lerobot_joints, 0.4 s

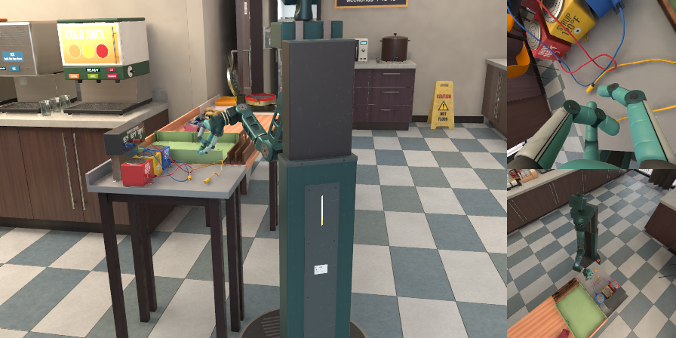R joints -19 22 100 73 -85 125, 437 326 114, -8 61 -79, 5 -79 -62, 29, tips 0 30 107, 17 10 152, -17 10 152. Torso joints 657. Base. Camera -1538 507 645, 93 -20 -30, -21 -98 -2
{"j1.pos": -18.8, "j2.pos": 21.6, "j3.pos": 99.6, "j4.pos": 72.9, "j5.pos": -85.2, "j6.pos": 125.0, "grip.pos": 20, "thumb_x.pos": 0.0, "thumb_y.pos": 29.5, "thumb_z.pos": 106.7, "index_x.pos": 17.0, "index_y.pos": 9.8, "index_z.pos": 152.0, "middle_x.pos": -17.2, "middle_y.pos": 10.0, "middle_z.pos": 152.2, "t1.pos": 656.7, "forward.pos": 0.0, "left.pos": 0.0, "turn_left.pos": 0.0}

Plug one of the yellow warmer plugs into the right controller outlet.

{"j1.pos": -14.6, "j2.pos": 19.9, "j3.pos": 88.7, "j4.pos": 89.6, "j5.pos": -107.0, "j6.pos": 108.4, "grip.pos": 20, "thumb_x.pos": 0.0, "thumb_y.pos": 29.6, "thumb_z.pos": 106.7, "index_x.pos": 17.1, "index_y.pos": 9.5, "index_z.pos": 152.1, "middle_x.pos": -17.8, "middle_y.pos": 10.4, "middle_z.pos": 151.6, "t1.pos": 656.7, "forward.pos": -0.1, "left.pos": 0.0, "turn_left.pos": 0.0}
